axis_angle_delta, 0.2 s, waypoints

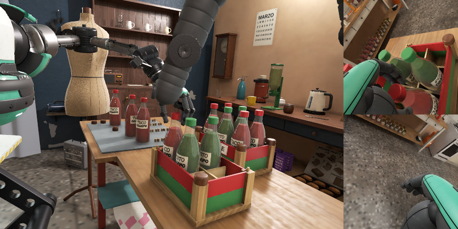R 354 -423 359, 0 1 -100, 94 -35 -1, 96, tips 15 -12 123, 21 106 124, 4 106 125, -13 107 122, -28 104 102. L 486 108 211, 3 -2 -100, -80 60 -4, 42, tips 15 -19 124, 23 -76 125, 6 -76 125, -10 -41 61, -22 -40 55. Base. Camera 262 -520 368, 31 93 -21, 95 -31 6

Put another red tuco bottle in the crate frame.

right position: 0.0 0.0 0.0; thumb: 0.0 0.0 0.0; index: 0.0 0.0 0.0; middle: 0.0 0.0 0.0; ring: 0.0 0.0 0.0
left position: 0.0 0.0 0.0; gripper: 4.1; thumb: 0.0 0.1 0.0; index: 0.0 0.2 0.0; middle: 0.0 0.0 0.0; ring: 0.0 0.0 0.3; little: 0.0 0.0 0.3
base: 0.0 0.0 0.0
